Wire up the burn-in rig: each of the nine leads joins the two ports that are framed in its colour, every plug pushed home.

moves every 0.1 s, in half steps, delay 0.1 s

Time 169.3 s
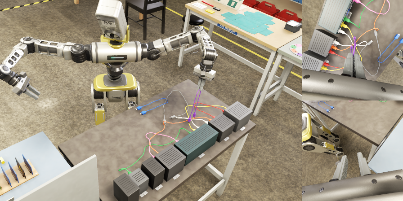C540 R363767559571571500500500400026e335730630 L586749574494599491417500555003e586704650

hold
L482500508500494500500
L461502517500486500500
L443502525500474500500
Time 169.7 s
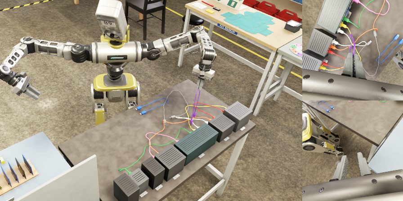C540 R363767559571571500500500400026e335730630 L584750575495599491415500553003e586704651

L434502530500466500500
L430502531500460500500
L430502531501458502500
L432502531501456502500e483474520
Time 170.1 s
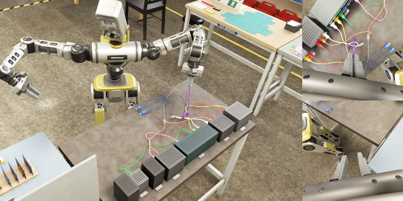C540 R363767559571571500500500400026e335730630 L570750581498599489404501529003e586704657

L432502531500456500500
L430502531500458500500
L432500531501464502500
L443500525501472502500
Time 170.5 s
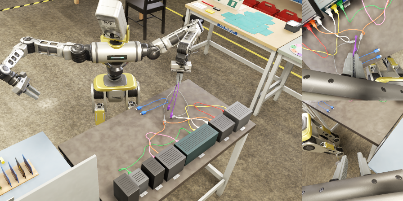C540 R363767559571571500500500400026e335729630 L556751588501599489400501499003e581698661

L456502519501480502500
L474502511
L491500505
hold
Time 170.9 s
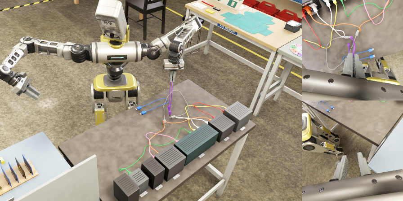C540 R363767559571571500500500400026e335729630 L548751591502599490401500487003e578693662

hold
hold
hold
hold
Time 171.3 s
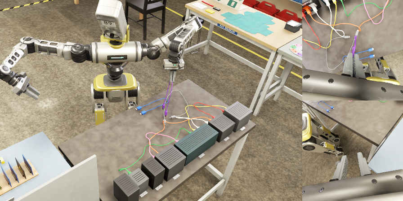C540 R363767559571571500500500400026e335729630 L548751591502599490401500487003e578693662

hold
hold
B500500493
B500500480
